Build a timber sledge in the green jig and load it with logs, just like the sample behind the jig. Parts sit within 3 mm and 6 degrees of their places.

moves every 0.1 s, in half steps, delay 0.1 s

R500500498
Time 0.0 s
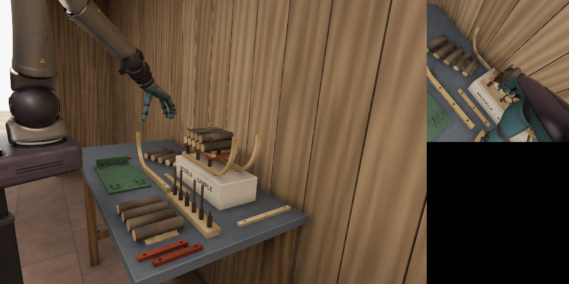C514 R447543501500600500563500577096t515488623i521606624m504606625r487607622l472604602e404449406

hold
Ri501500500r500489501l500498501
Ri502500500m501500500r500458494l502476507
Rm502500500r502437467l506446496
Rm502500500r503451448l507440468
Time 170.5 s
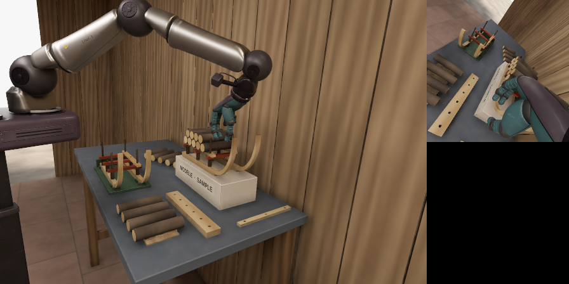C514 R514547444500600500446500584032t515523624i524570625m506570625r490540566l479539559e456467442

B537462500
B533466500
B525474500
B514485500
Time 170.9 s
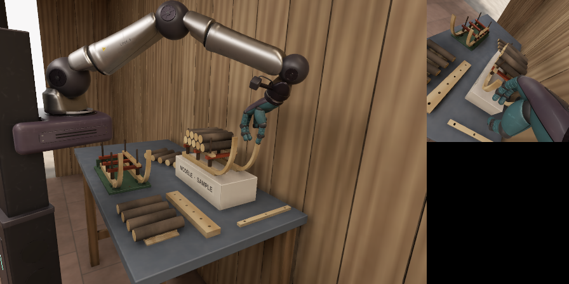C514 R538548446499600500446499584032t515523624i524570625m506570625r490540566l479539559e476467444

hold
hold
hold
hold
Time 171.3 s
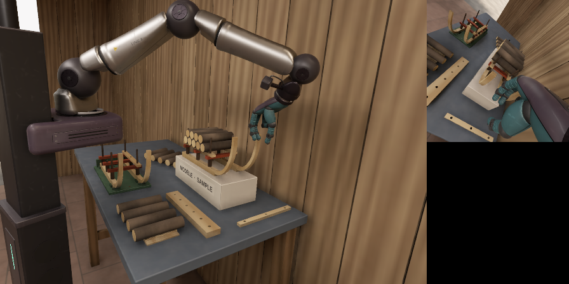C514 R539547446500600500446500584032t515523624i524570625m506570625r490540566l479539559e477466444

hold
hold
hold
hold
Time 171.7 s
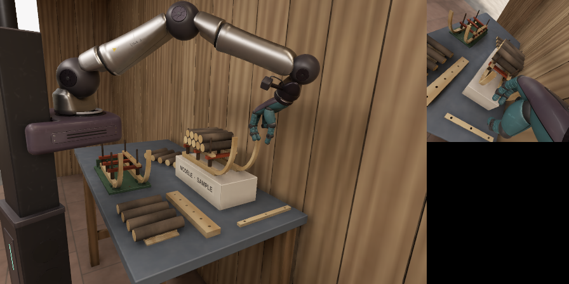C514 R540548446500600500446499584032t515523624i524570625m506570625r490540566l479539559e478467444

hold
hold
R496518499
R496540499
R496572499
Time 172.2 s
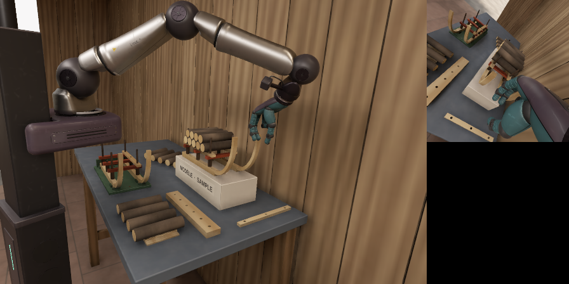C514 R540549446500600500446500584032t515523624i524570625m506570625r490540566l479539559e479468444

R496596501
R494616499
R494626499e525566495
R493632497e527576492
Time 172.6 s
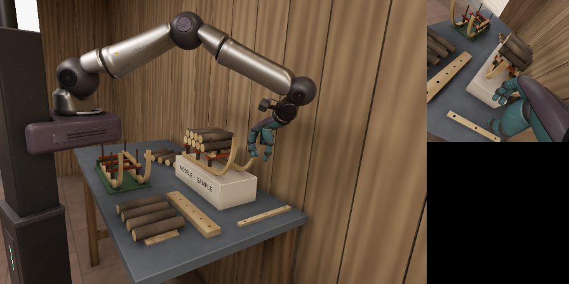C514 R540567446500600500446499584032t515523624i524570625m506570625r490540566l479539559e483478444

R493632497e524580489
R494626499e520582490
R494616501
R494592499
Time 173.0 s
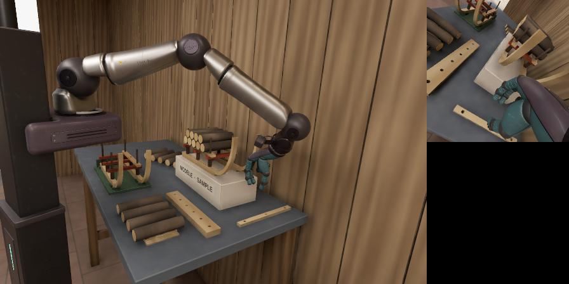C514 R539591446499600501446499584032t515523624i524570625m506570625r490540566l479539559e487493442

R496566499
R498536498
hold
hold
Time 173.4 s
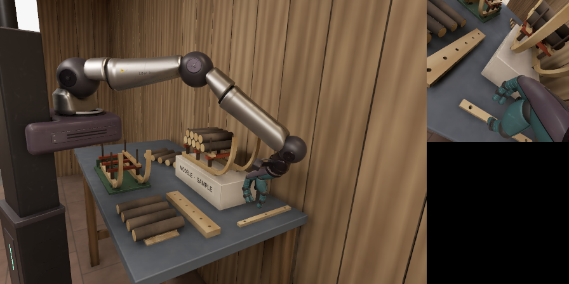C514 R539602446500600501446499584032t515523624i524570625m506570625r490540566l479539559e488500441

hold
R500514502498498498500t500503500i500497500m500497500
R503530504t501508499r500500499
R503550504t500503500r499500500
